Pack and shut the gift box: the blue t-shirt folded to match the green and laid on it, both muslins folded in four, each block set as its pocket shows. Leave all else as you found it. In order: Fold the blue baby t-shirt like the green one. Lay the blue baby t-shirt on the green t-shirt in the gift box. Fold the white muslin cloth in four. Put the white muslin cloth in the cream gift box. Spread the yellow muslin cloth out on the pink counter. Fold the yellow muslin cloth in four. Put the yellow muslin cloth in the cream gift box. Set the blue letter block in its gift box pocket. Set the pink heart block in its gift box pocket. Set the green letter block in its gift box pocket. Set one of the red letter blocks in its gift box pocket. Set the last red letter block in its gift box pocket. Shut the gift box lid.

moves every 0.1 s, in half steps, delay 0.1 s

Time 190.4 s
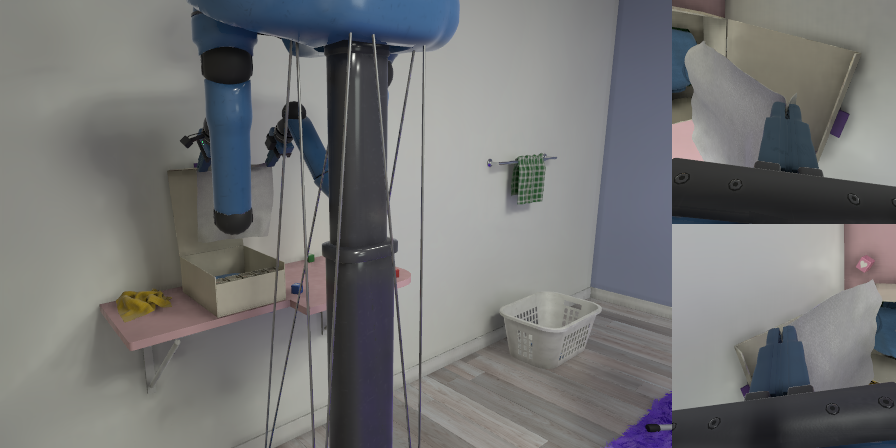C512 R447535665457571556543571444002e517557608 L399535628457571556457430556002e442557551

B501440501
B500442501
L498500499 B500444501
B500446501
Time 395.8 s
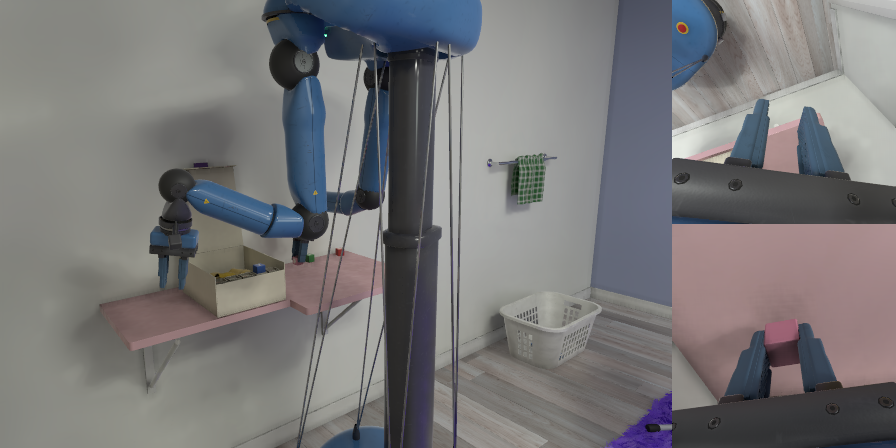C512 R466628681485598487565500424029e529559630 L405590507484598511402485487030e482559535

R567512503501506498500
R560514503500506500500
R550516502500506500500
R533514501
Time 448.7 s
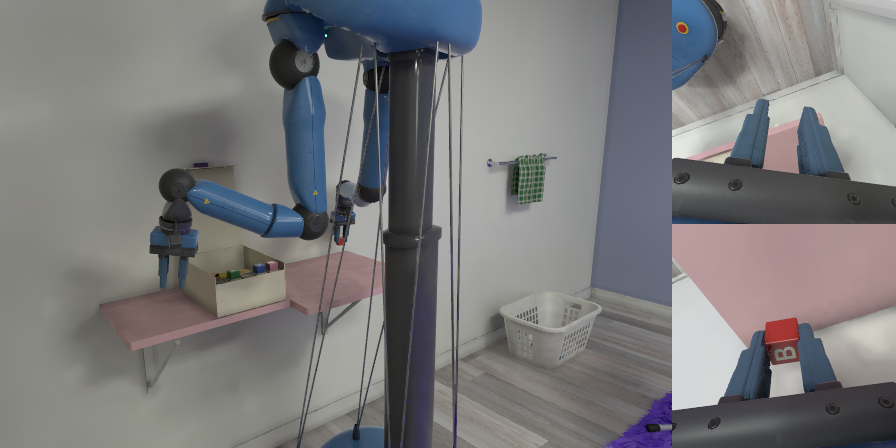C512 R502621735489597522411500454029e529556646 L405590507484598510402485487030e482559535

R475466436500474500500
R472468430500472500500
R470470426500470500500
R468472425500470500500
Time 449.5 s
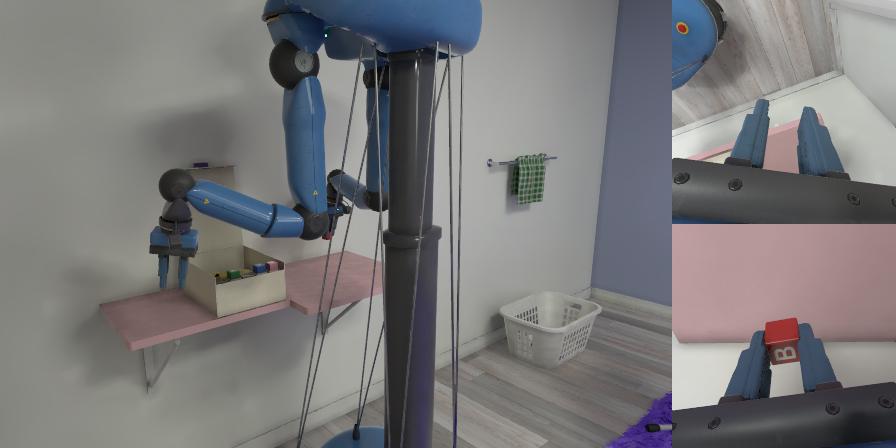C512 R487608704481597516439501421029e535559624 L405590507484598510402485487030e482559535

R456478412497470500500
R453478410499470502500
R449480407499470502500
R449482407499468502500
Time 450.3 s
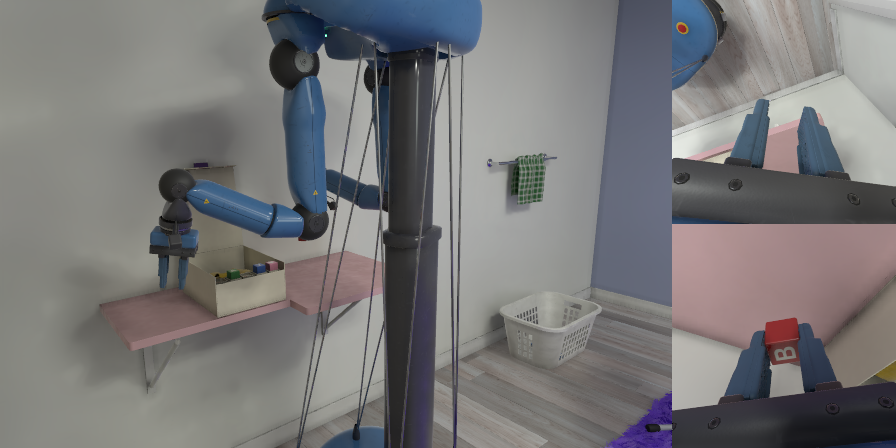C512 R466600665477597506481501402029e545558616 L405590507484598510402485487030e482559535

R451492411497468500500
R450490413499468502500
R447492413499468502500
R447494413499468502500
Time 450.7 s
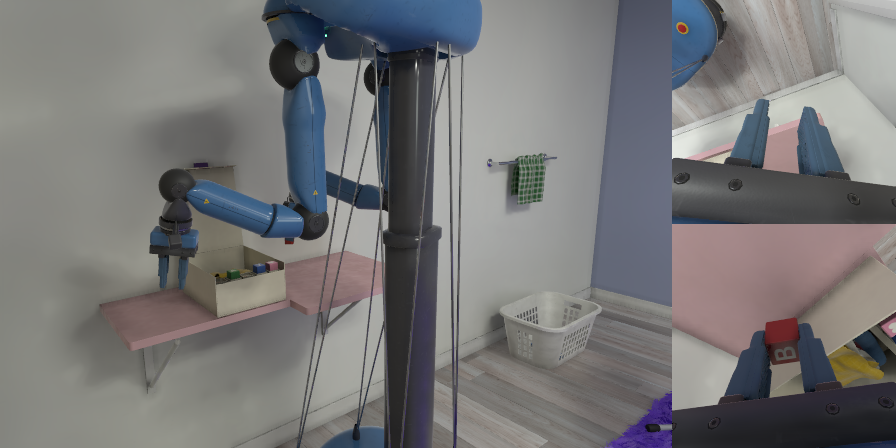C512 R455598646476597499505501400029e543559620 L405590507484598510402485487030e482559535

R447496413499470502500
R446498414499470502500
R443498415498468499500
R439498414498466499500
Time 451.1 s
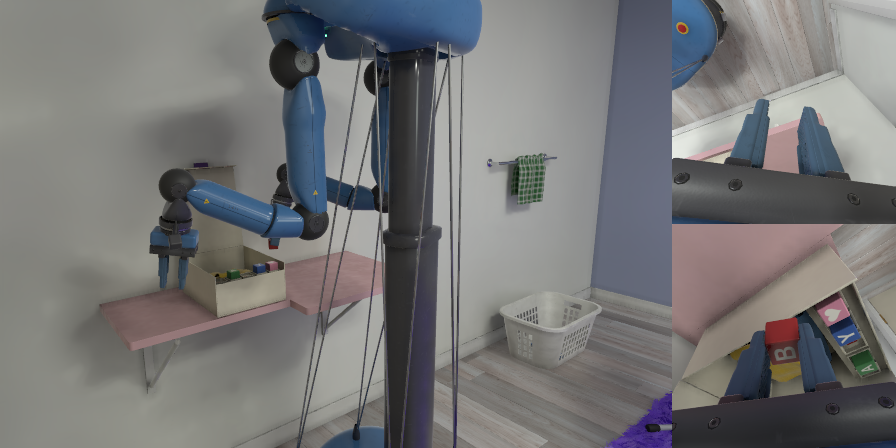C512 R443598627477597494528500404029e534559622 L405590507484598510402485487030e482559535

R438500415499468502500
R441500418499470502500
R446498427499476502500
R450498441499482502500
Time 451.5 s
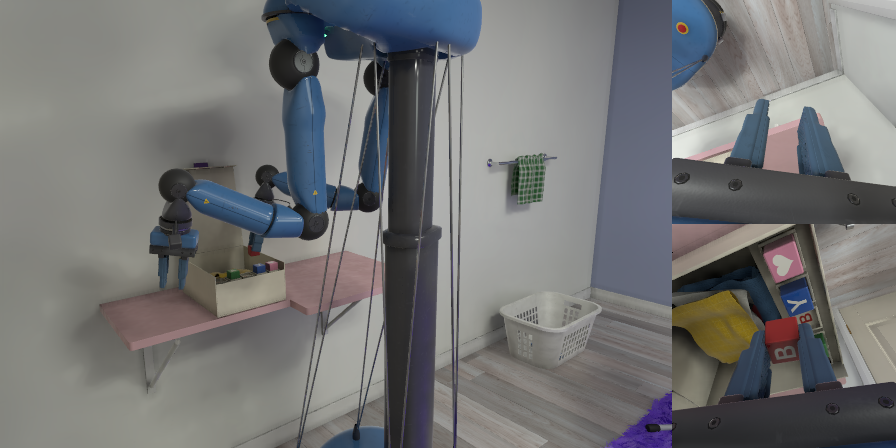C512 R430598610479597489549500413029e521558621 L405590507484598510402485487030e482559535

R454500449499486502500
R456502453500490500500
R459504456500492500500
R462504458500492500500
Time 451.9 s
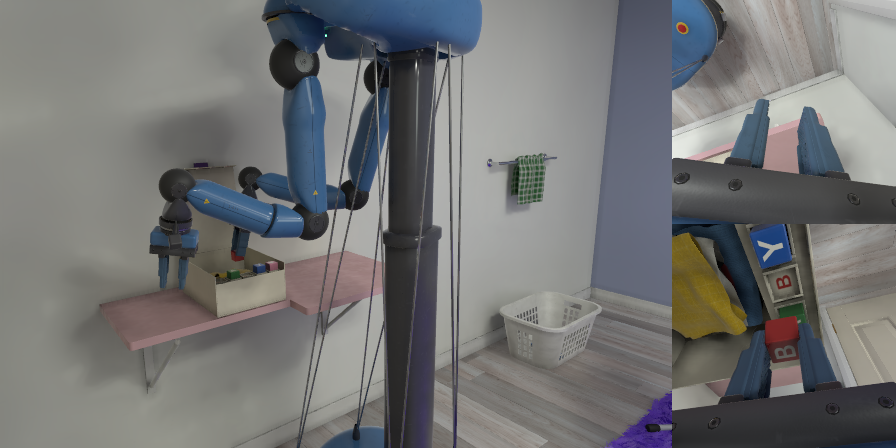C512 R420599599480597487556500417029e510555618 L405590507484598510402485487030e482559535

R465504464499494502500
R470506470499494502500
R479508475
R484508482500498500500
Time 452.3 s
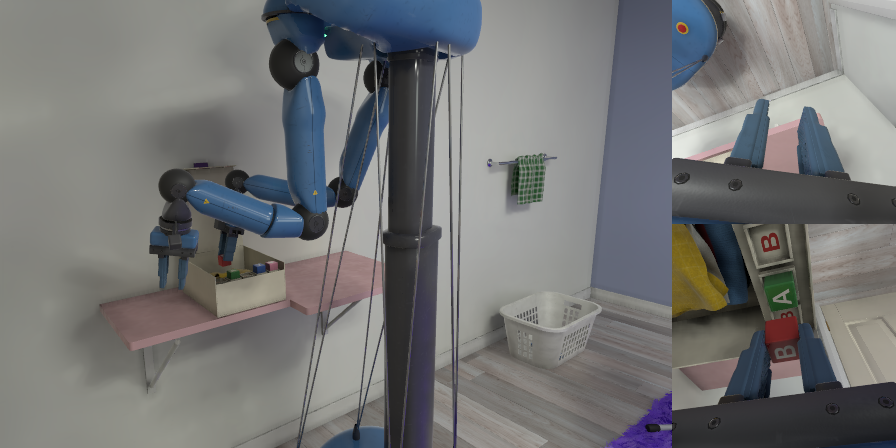C512 R414600593481597486560500420029e503553616 L405590507484598510402485487030e482559535

R490510490
R495516493
R497520495
R497522495
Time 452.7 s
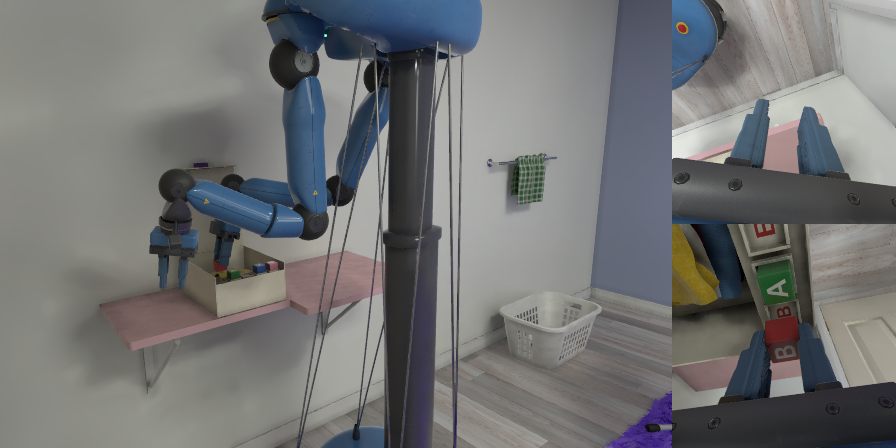C512 R411604591481597485560500420029e501552615 L405590507484598510402485487030e482559535

R499524494
R501522496
R500516497
R500510497
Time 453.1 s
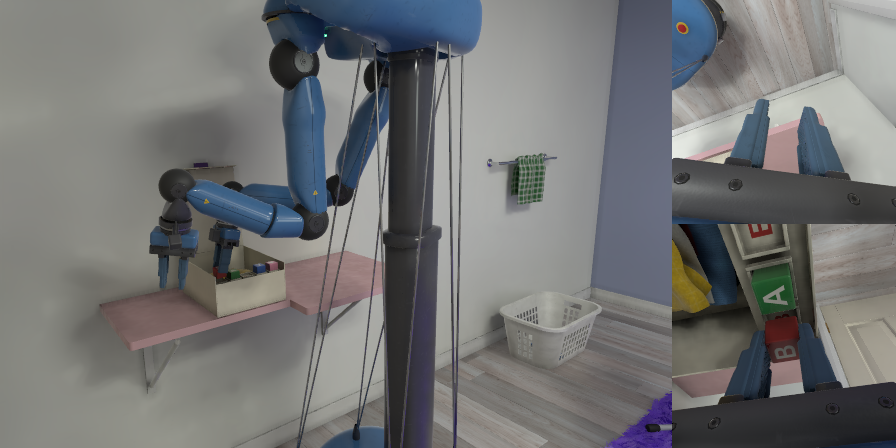C512 R411609590481597486560500420029e501552615 L405590507484598511402485487030e482559535

R501506498
hold
hold
hold
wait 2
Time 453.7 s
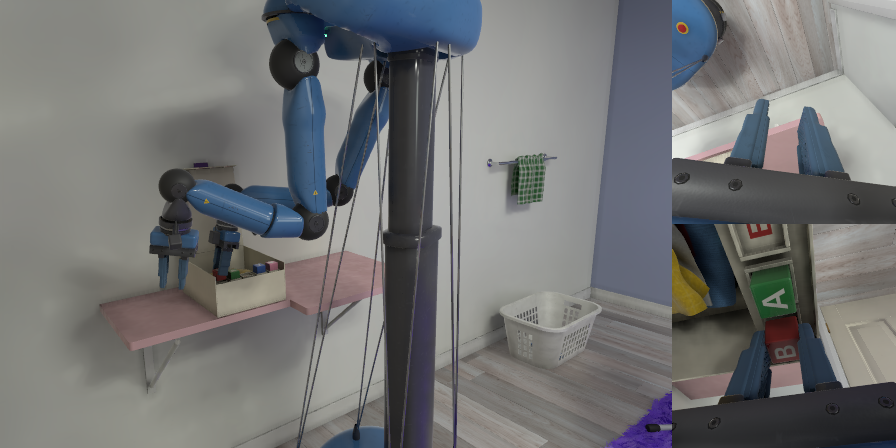C512 R411610590481597485560500420029e501552615 L405590507484598511402485487030e482559535

R502500501
R502502501
hold
R501502498
R501504498
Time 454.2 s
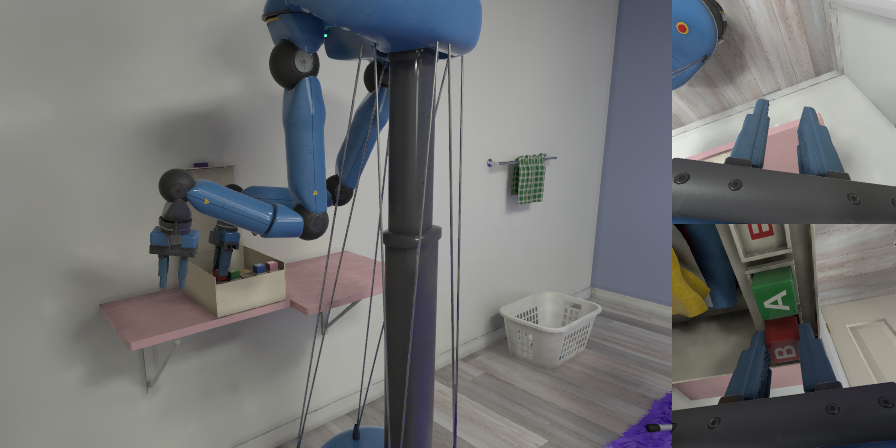C512 R411610590481597485560500420029e501552615 L405590507484598511402485487030e482559535

hold
R501502498
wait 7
R503502497
hold
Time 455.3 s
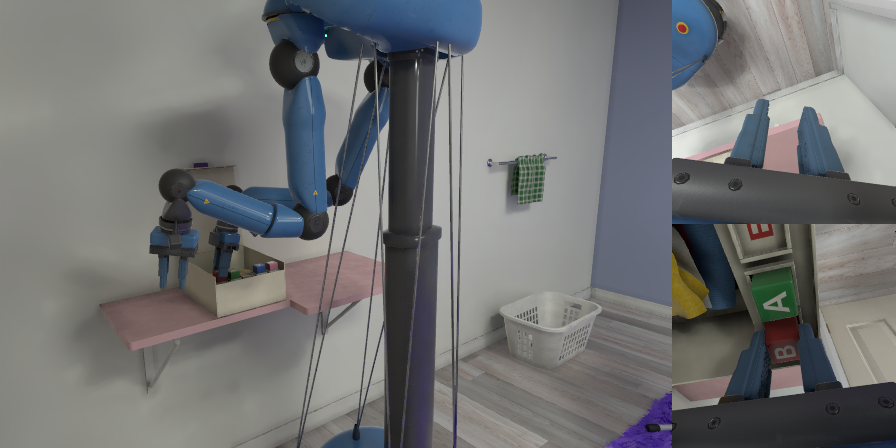C512 R411611590481597486560500420029e501552615 L405590507484598511402485487030e482559535

R503504497
R503506500
R503510500
R503512500
hold
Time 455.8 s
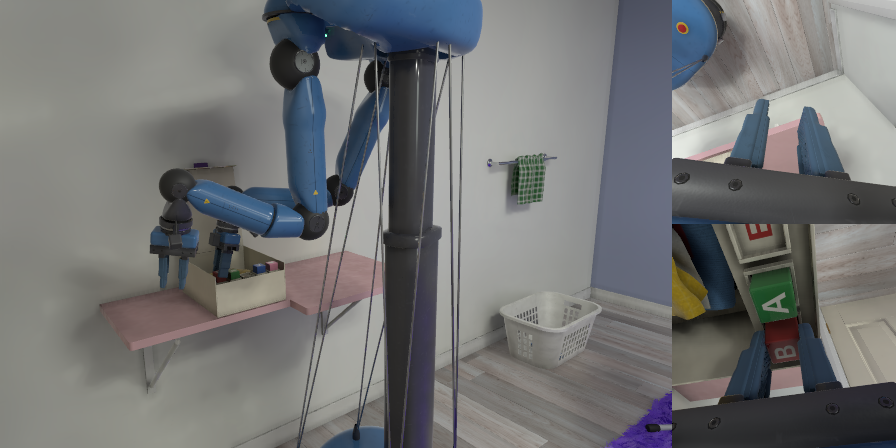C512 R411612590481597485560500420029e501552615 L405590507484598511402485487030e482559535

R501502498
hold
hold
R501498498500500500510
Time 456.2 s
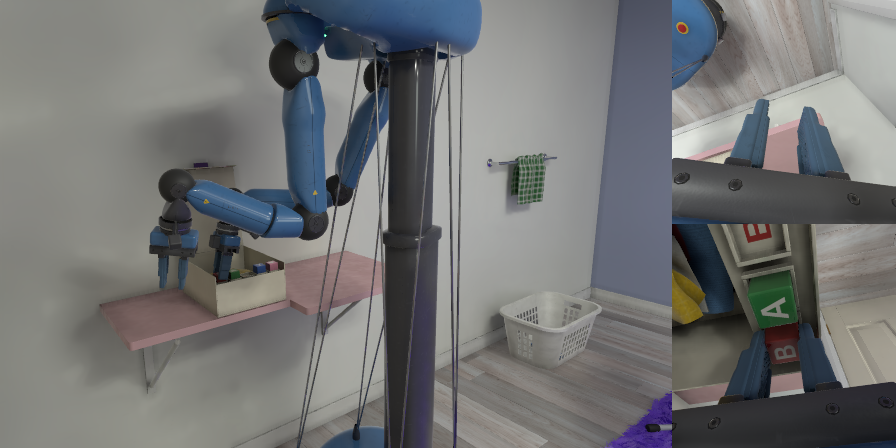C512 R411613590481597485560500420029e501552615 L405590507484598510402485487030e482559535

R501498498500500500505
hold
hold
hold
